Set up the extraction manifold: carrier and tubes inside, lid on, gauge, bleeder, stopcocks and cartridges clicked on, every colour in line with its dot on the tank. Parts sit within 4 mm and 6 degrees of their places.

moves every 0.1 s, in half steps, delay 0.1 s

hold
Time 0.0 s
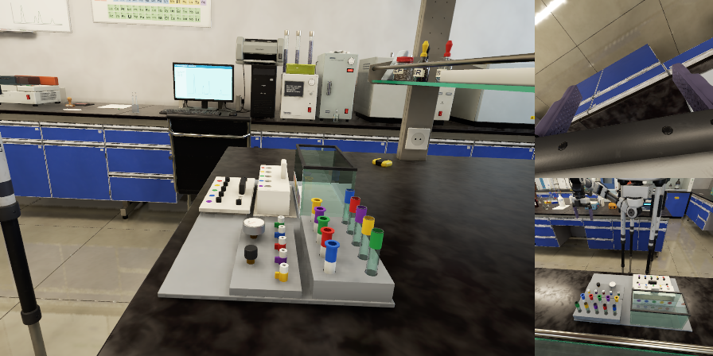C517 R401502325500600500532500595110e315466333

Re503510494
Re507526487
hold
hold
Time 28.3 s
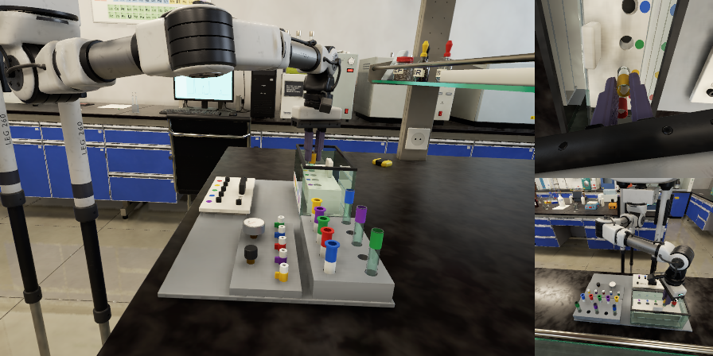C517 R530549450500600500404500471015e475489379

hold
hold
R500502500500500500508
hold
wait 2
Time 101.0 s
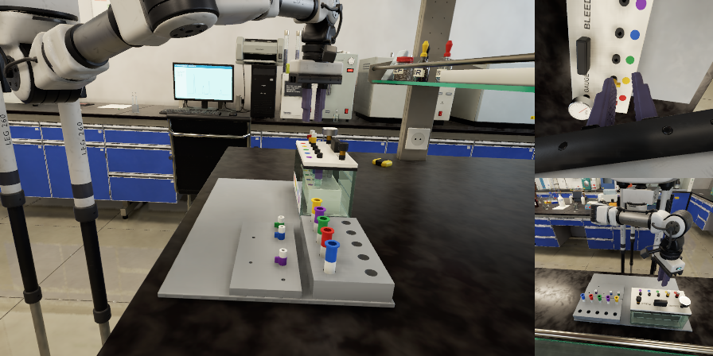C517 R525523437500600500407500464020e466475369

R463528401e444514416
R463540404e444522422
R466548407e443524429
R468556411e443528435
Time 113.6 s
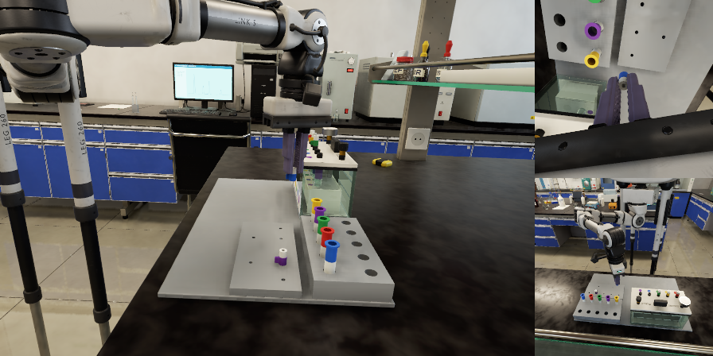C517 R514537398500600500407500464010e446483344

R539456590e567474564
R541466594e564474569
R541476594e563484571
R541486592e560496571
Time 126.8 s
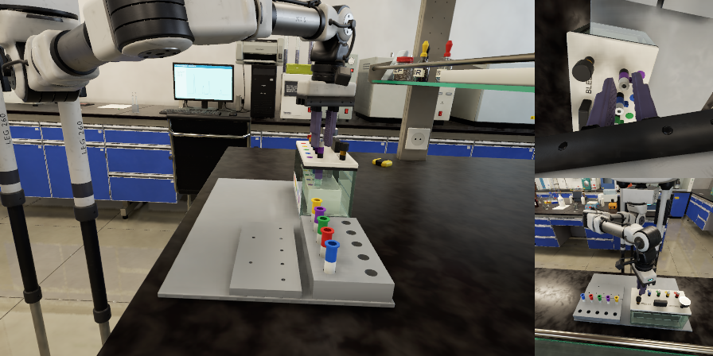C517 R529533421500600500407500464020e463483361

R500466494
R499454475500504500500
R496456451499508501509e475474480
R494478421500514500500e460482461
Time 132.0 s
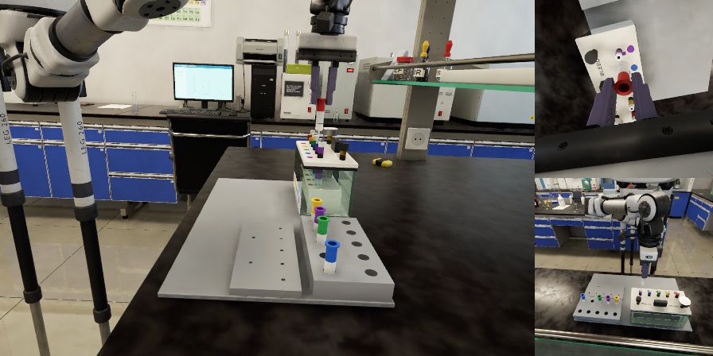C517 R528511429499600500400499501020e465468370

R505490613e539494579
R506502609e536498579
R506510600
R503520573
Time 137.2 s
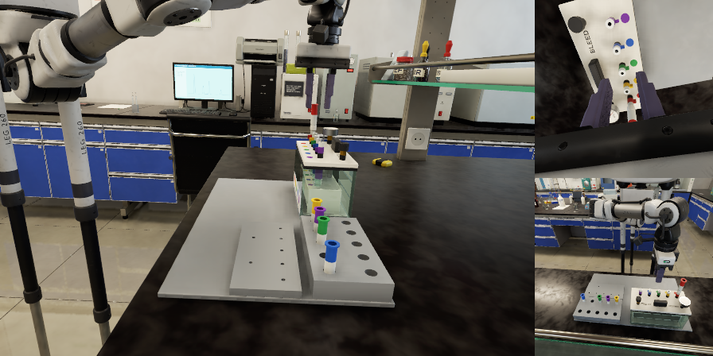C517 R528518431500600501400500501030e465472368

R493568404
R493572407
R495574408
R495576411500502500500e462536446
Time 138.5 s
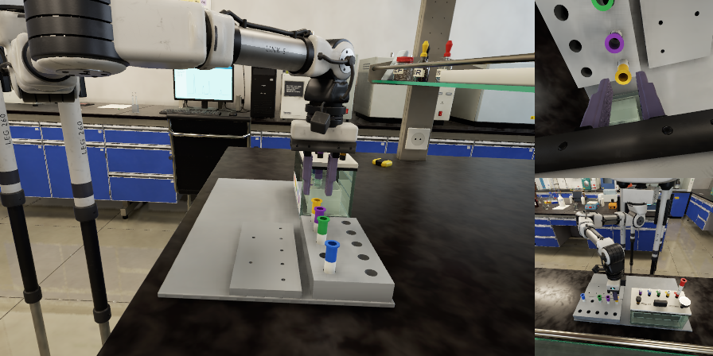C517 R524550394499600500400499502030e449489345

R501516501
R501530501
R500534500
R500522500
R500512500
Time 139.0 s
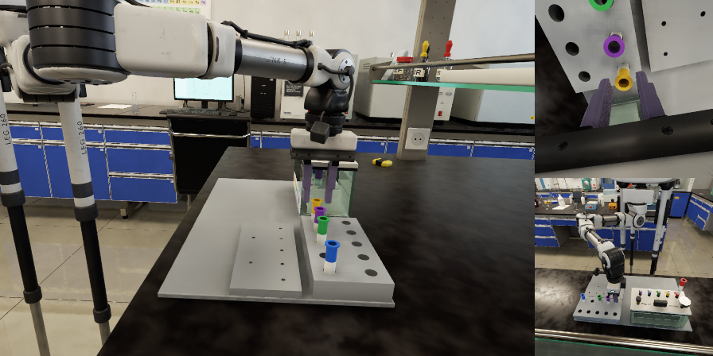C517 R525556394499600500400499502030e450492345

hold
hold
R500498500499500499470
hold
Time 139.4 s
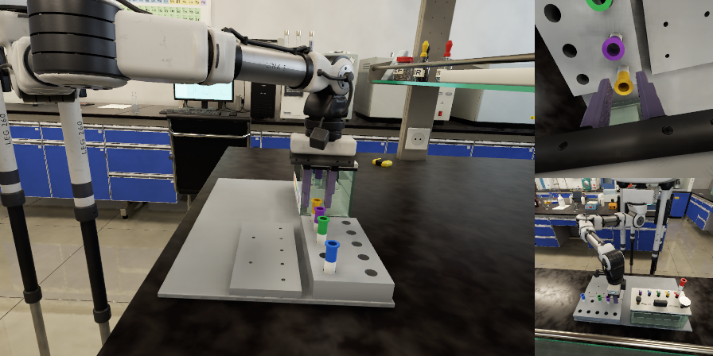C517 R525557394499600500400499502030e450492345

hold
hold
hold
hold
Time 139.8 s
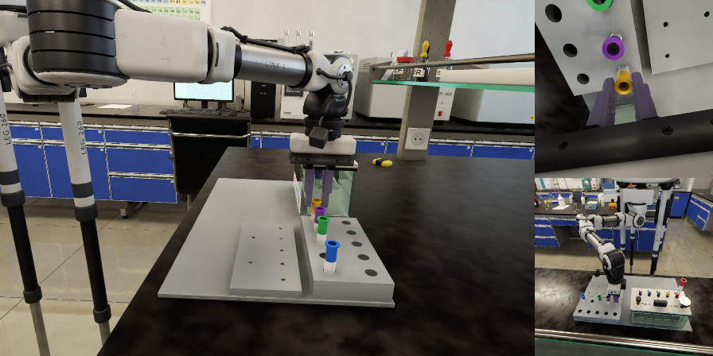C517 R525556394500600500400500502020e450492345

R500498500
R500482500
R500460500e500478503
R500430500e496458504
R500408503e498450509
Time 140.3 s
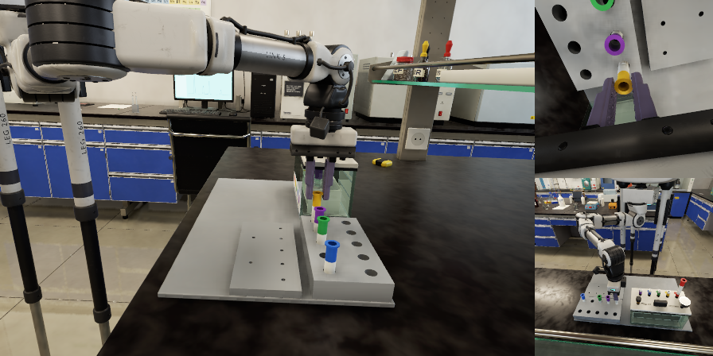C517 R525549395500600500400500502020e449488345

R502392513e502448515
R502390524e509448522
R505396542e517448532
R504404558e523450540
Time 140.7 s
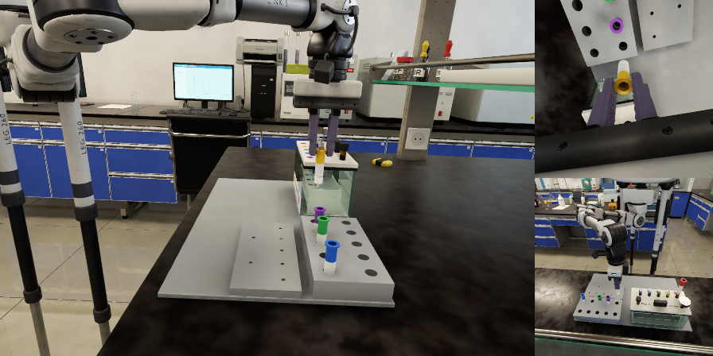C517 R525527399500600500400500502020e451477349

R506418576e533460549
R507430587e538464556
R507446599e544470565
R509460606e544474570
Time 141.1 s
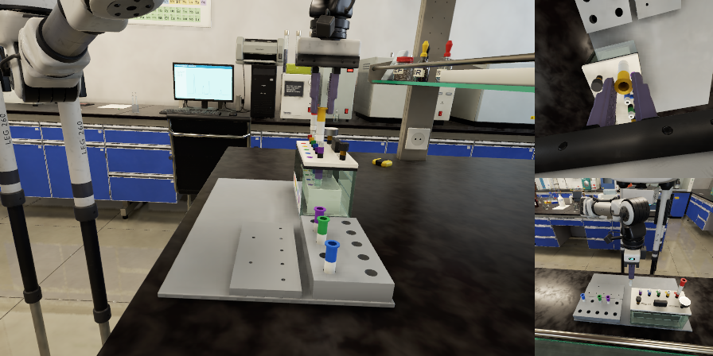C517 R527512416500600500400500502020e458470361

R509474611e546482574
R509486611e546490574
R508502610e544500573
R507514602e540506569
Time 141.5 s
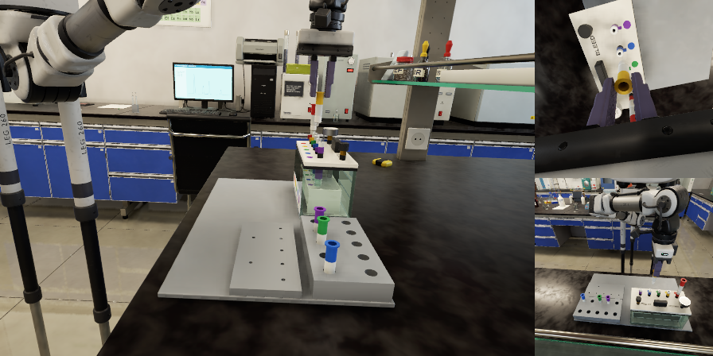C517 R529509439500600500400500502020e467467376

R506524576e528506553
R505526548
R502518521
R502508507501500501500
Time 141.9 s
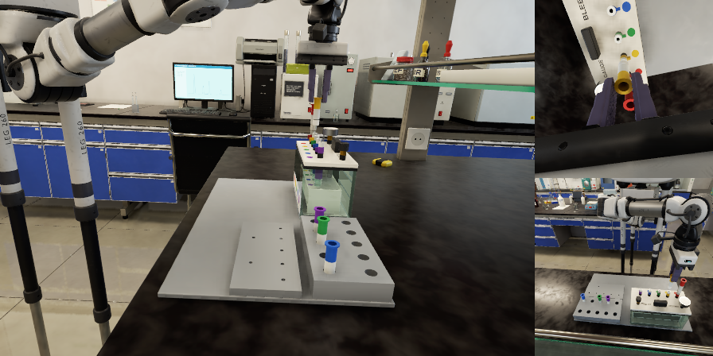C517 R530513450500600500400500502020e472469383

hold
hold
hold
R499502499
R500506500
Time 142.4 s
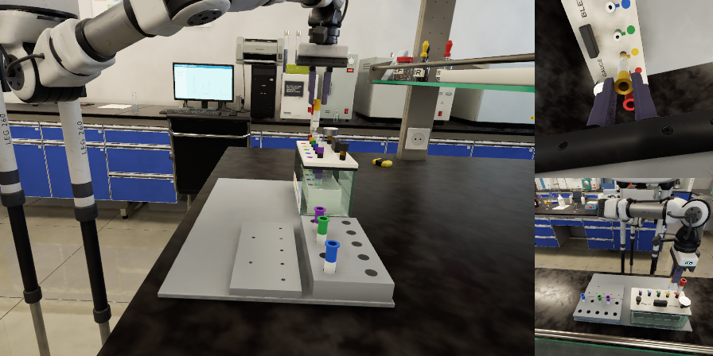C517 R530514450499600500400499502020e472469383

R500510500
R500512500
R500514500
R500514500
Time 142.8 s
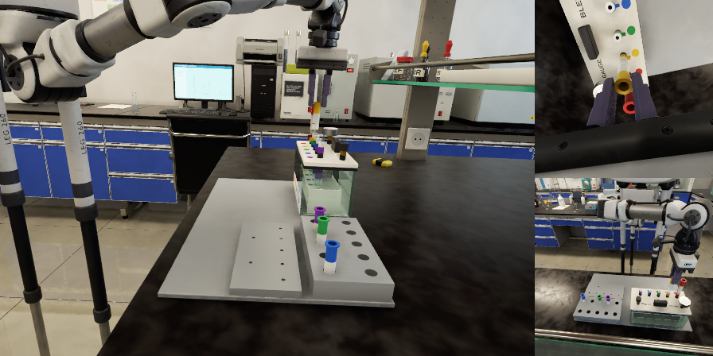C517 R530515450500600500400500502020e472470383

R500516500
R500520500
R500524500
R500526500
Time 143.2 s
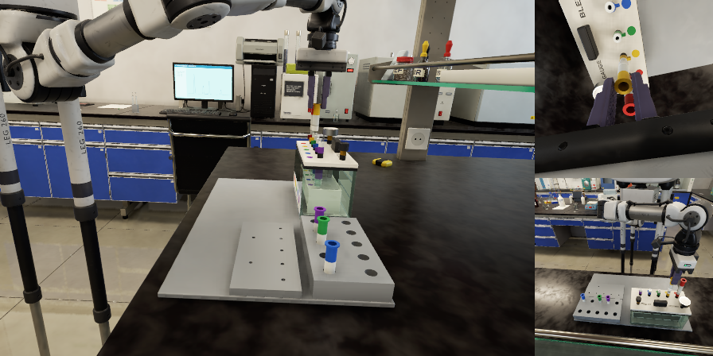C517 R530516450500600500400500502020e472471383

R500524500
R500528500
R500532500
R503502500500500500500
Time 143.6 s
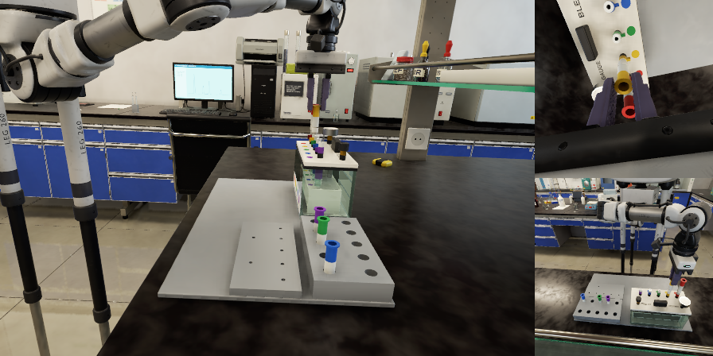C517 R530517450500600500400500502020e472472382

R504502498499500501500
hold
hold
hold
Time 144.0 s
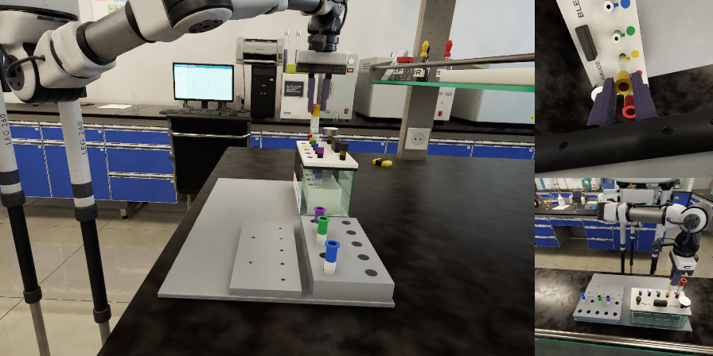C517 R530517450499600500400499502020e472472383

hold
R501500499
R501498499
hold
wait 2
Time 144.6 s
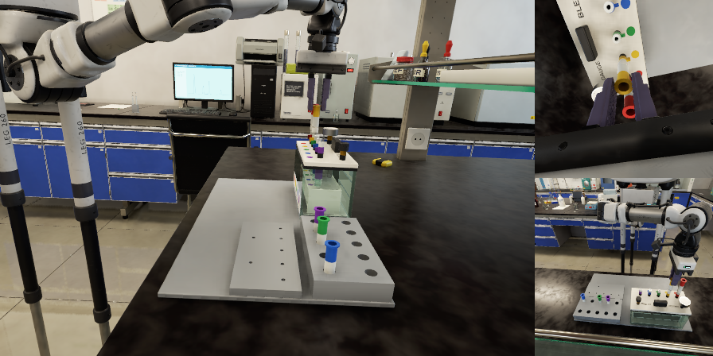C517 R530517450499600500400499502020e472472382

R500500500499500499510
hold
hold
R501502499
hold
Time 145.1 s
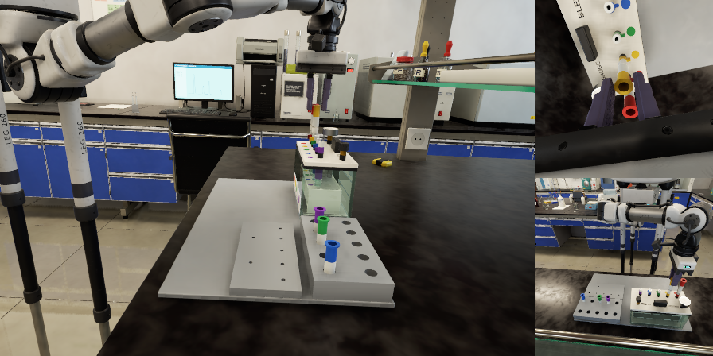C517 R530517450500600499400500502030e472472383

hold
R500496500
R500482500
R499466499
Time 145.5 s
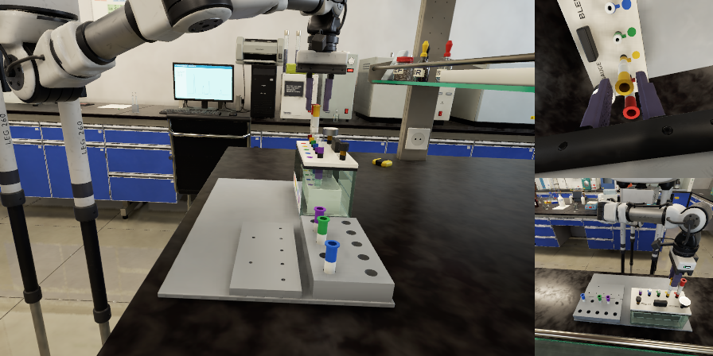C517 R530516450500600499400500502030e472471383

R498462485
R497470462e483482477
R497492432e475492453
R495516411e467506432
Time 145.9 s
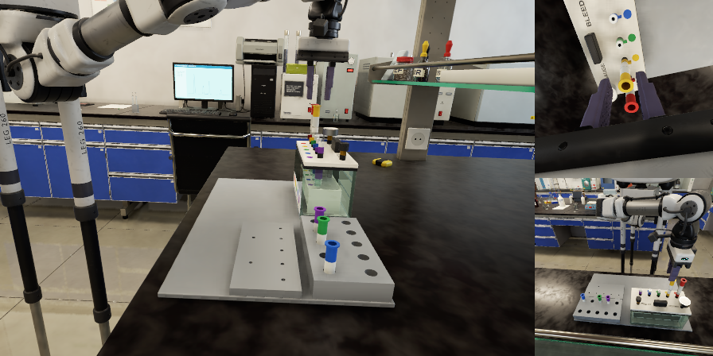C517 R529510443500600499400500502030e469468378

R494536397e464520421
R494544394e461524421
R493550398e460524428
R493552401e460528434
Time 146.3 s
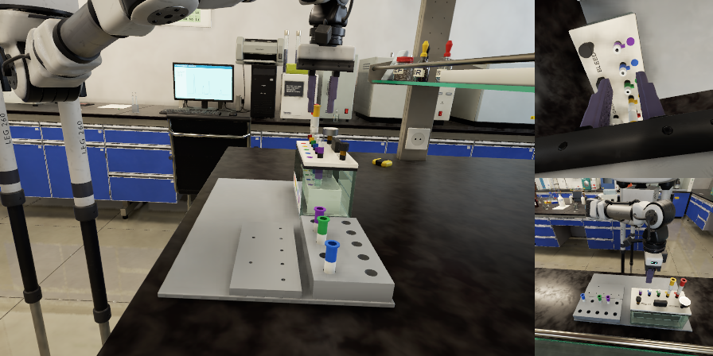C517 R528519422500600500400500502030e461473363

R494554403e459530438
R494556403e461534442
R494558403e458534445
R494558403500500500500e457532450
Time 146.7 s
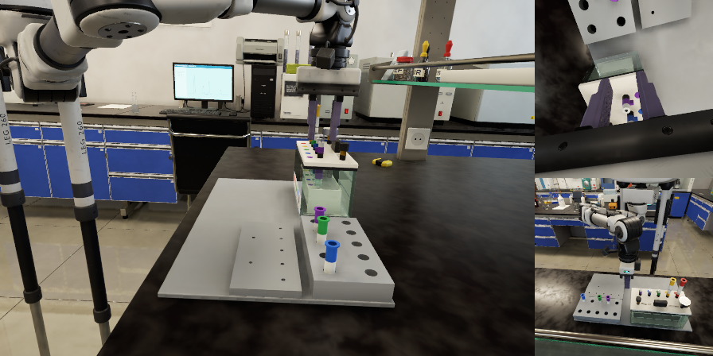C517 R526530402500600499400500502030e453479351

R494560405e460534455
R494560405e461534459
R495562411e464534465
R495558417e468532470
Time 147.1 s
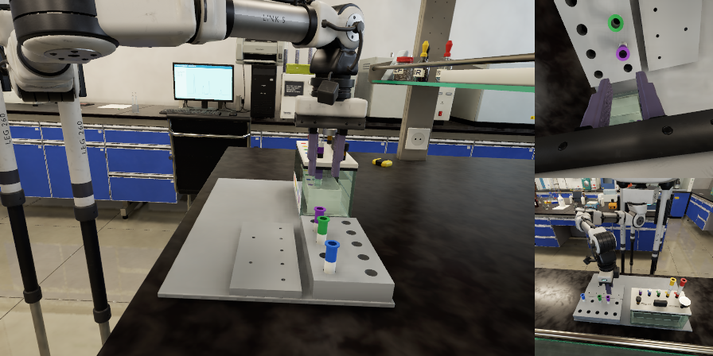C517 R525542383500600500400500502030e445486342

R496550436e472524477
R498536458
R498520479
hold
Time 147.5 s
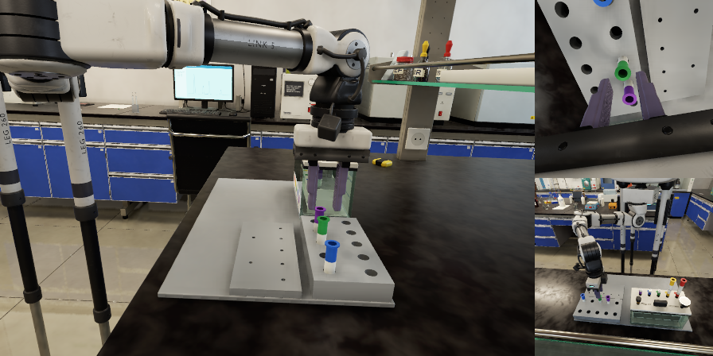C517 R524550373500600500400500502030e441490339

R500500500
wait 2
R501516501
R501532501
R500534500
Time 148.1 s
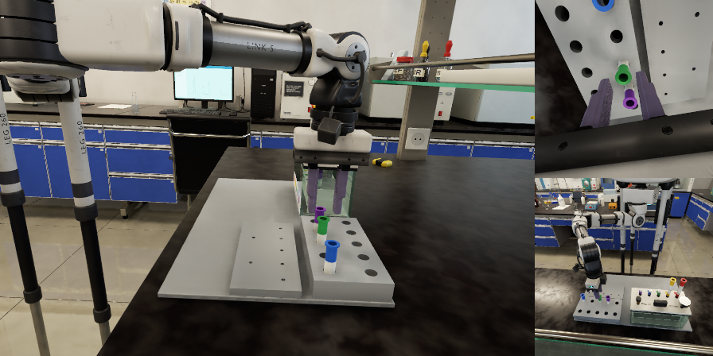C517 R524551373500600499400500502030e441491339

R500524500
hold
R500504500
hold
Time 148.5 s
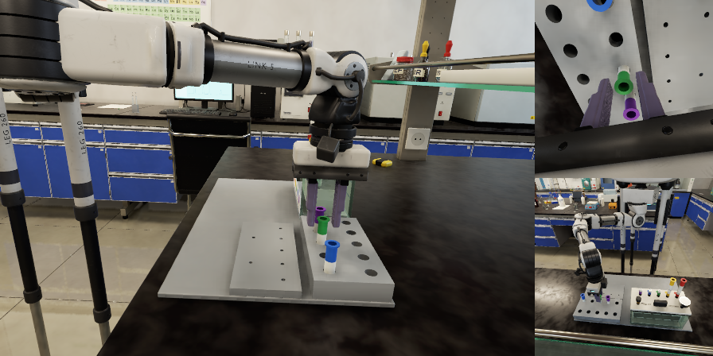C517 R524556373500600500400500502030e441494339

R500500500500500500470
hold
hold
hold
hold
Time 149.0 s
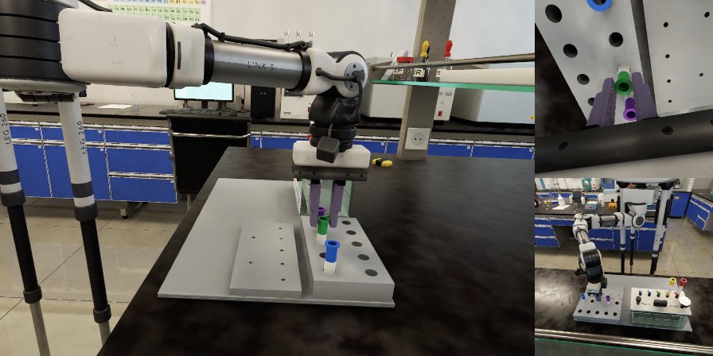C517 R524556373500600500400500502020e441494339

hold
R500492500
R500474500
R500448500e496470502
R500424500e496456504
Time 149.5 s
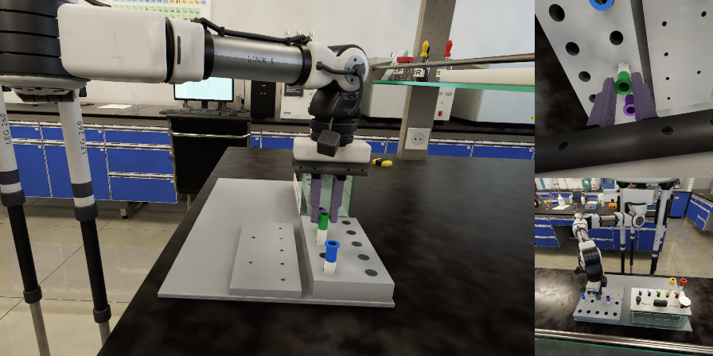C517 R524553374500600500400500502020e441493339

R500404506e502450510
R501398517e503448514
R504402537e511450521
R507412558e523454529
